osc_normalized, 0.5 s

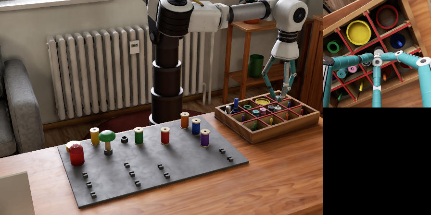R 520 132 920, -1 -1 -100, 86 51 -1, 15, tips 0 -13 199, 12 8 199, -13 7 199. Base. Camera 1405 -830 1534, -77 44 -46, 50 87 -1

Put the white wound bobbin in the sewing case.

[0.003, 0.005, -0.032, 0.000, 0.000, 0.000, 0.99, 0.000, 0.000, 0.000, 0.000, 0.000, 0.000, 0.000, 0.000, 0.000, 0.000, 0.000, 0.000]
